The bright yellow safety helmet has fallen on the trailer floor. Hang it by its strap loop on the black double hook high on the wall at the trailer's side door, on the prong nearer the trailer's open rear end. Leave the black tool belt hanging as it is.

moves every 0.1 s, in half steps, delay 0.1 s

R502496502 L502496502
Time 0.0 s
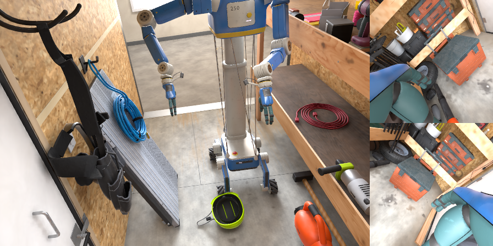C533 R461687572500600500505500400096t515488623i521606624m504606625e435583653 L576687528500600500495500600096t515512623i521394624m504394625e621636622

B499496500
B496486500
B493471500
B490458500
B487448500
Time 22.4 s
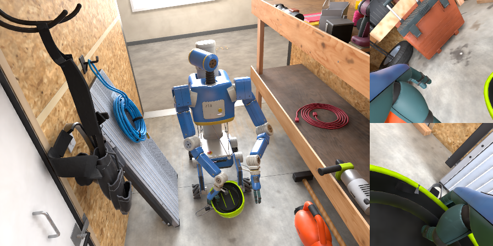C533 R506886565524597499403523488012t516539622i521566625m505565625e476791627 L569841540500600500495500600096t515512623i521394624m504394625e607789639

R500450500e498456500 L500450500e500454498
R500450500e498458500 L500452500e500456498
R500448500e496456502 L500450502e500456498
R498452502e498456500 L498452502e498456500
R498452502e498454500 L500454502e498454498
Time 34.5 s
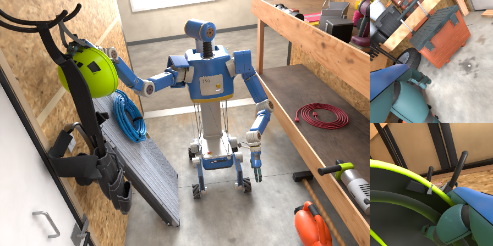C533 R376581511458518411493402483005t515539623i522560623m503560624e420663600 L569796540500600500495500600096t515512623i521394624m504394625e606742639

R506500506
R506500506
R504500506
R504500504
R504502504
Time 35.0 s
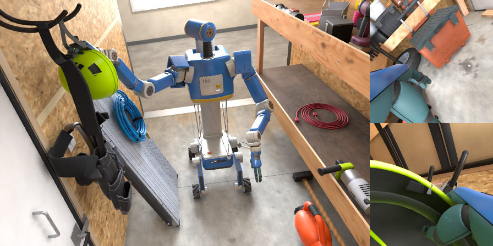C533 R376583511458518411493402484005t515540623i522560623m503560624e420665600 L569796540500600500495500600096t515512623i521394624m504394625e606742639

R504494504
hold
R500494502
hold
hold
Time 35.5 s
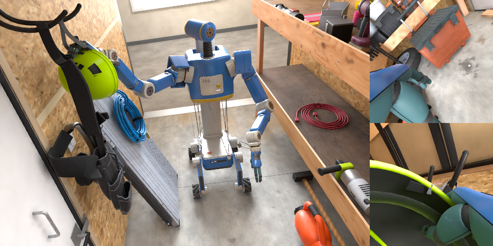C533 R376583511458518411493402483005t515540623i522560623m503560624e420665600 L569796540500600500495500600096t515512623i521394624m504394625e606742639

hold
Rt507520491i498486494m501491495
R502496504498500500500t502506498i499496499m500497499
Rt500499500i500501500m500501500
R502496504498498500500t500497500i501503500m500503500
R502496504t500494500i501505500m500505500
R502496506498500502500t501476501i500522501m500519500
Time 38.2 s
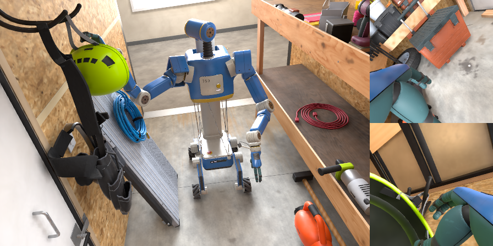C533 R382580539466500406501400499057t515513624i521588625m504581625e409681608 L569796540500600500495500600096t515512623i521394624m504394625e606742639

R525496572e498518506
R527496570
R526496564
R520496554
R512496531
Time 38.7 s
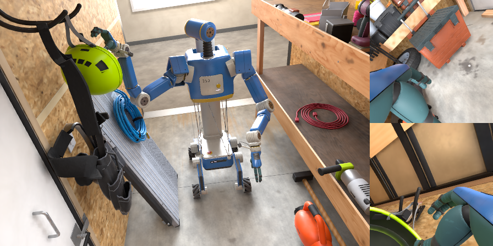C533 R388580556466500406501400500054t515513624i521582625m504581625e407686611 L569796540500600500495500600096t515512623i521394624m504394625e606742639

R505496512
hold
hold
hold
R504496502
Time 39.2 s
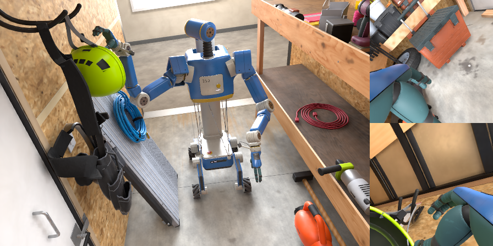C533 R389580559466500406501400499054t515513624i521582625m504581625e407686612 L569796540500600500495500600096t515512623i521394624m504394625e606742639

hold
hold
hold
hold
hold
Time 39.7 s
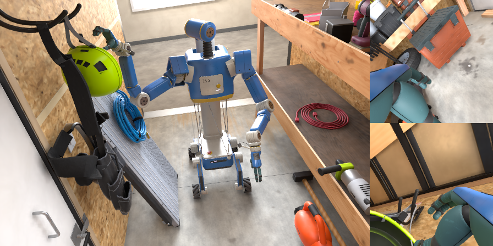C533 R389580559466500406501400499054t515513624i521582625m504581625e407686612 L569796540500600500495500600096t515512623i521394624m504394625e606742639

hold
hold
hold
hold
hold
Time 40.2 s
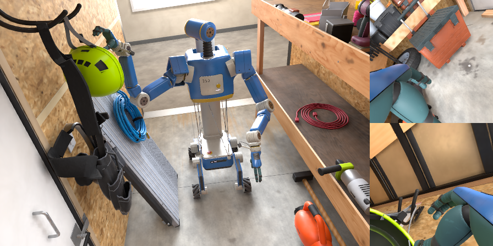C533 R389580559466500406501400500054t515513624i521582625m504581625e407686612 L569796540500600500495500600096t515512623i521394624m504394625e606742639

hold
hold
hold
hold
hold
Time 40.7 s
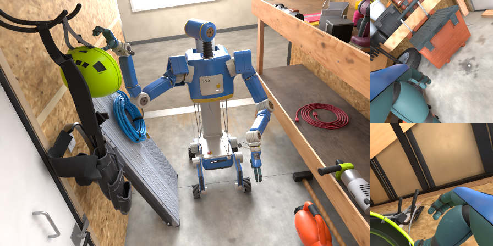C533 R389580559466500406501400500054t515513624i521582625m504581625e407686612 L569796540500600500495500600096t515512623i521394624m504394625e606742639

hold
hold
hold
hold
hold
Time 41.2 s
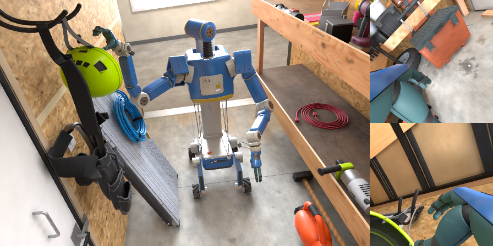C533 R389580559466500406501400500054t515513624i521582625m504581625e407686612 L569796540500600500495500600096t515512623i521394624m504394625e606742639

hold
hold
hold
hold
hold
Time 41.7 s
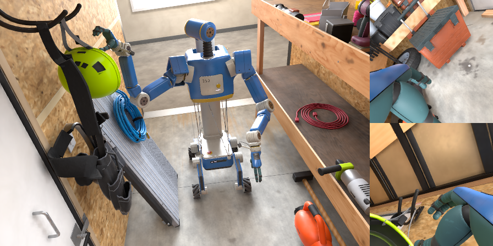C533 R389580559466500406501400500054t515513624i521582625m504581625e407686612 L569796540500600500495500600096t515512623i521394624m504394625e606742639

hold
hold
hold
hold
hold
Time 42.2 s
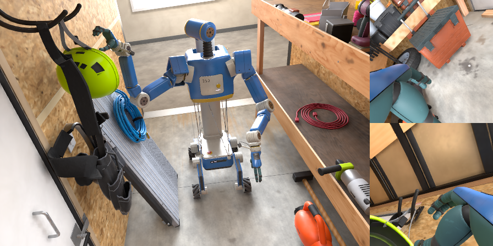C533 R389580559466500406501400500054t515513624i521582625m504581625e407686612 L569796540500600500495500600096t515512623i521394624m504394625e606742639

hold
hold
hold
hold
hold
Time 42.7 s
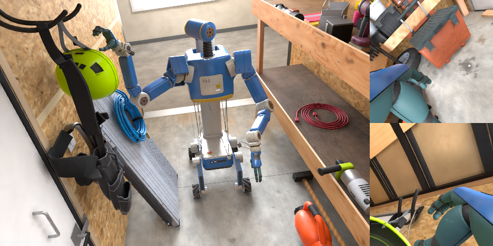C533 R389580559466500406501400500054t515513624i521582625m504581625e407686612 L569796540500600500495500600096t515512623i521394624m504394625e606742639

hold
hold
hold
hold
hold
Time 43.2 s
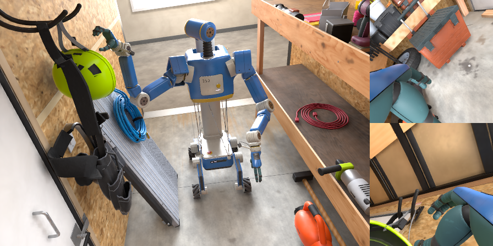C533 R389580559466500406501400500054t515513624i521582625m504581625e407686612 L569796540500600500495500600096t515512623i521394624m504394625e606742639

hold
hold
hold
hold
hold
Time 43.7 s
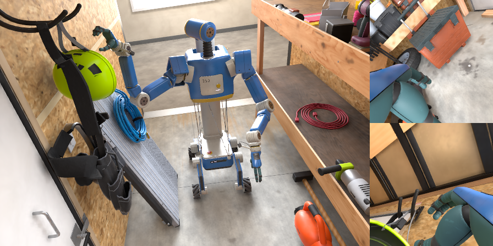C533 R389580559466500406501400500054t515513624i521582625m504581625e407686612 L569796540500600500495500600096t515512623i521394624m504394625e606742639

hold
hold
hold
hold
hold
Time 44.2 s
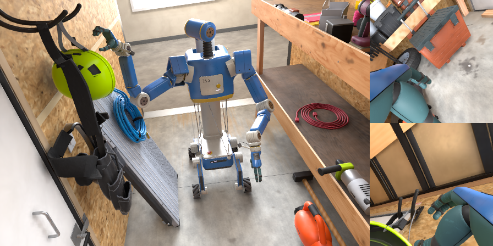C533 R389580559466500406501400500054t515513624i521582625m504581625e407686612 L569796540500600500495500600096t515512623i521394624m504394625e606742639

hold
hold
hold
hold
hold
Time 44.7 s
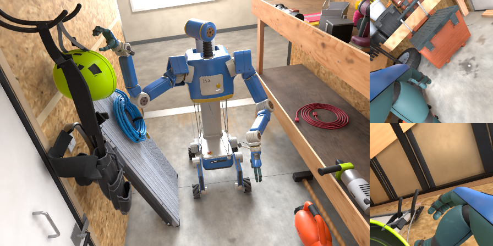C533 R389580559466500406501400500054t515513624i521582625m504581625e407686612 L569796540500600500495500600096t515512623i521394624m504394625e606742639

hold
hold
hold
hold
hold
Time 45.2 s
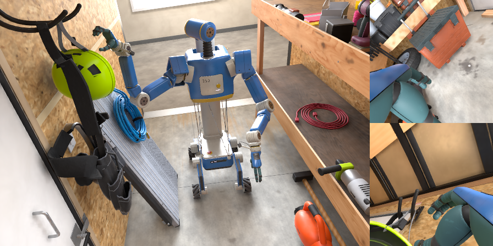C533 R389580559466500406501400500054t515513624i521582625m504581625e407686612 L569796540500600500495500600096t515512623i521394624m504394625e606742639

hold
hold
hold
hold
hold
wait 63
done
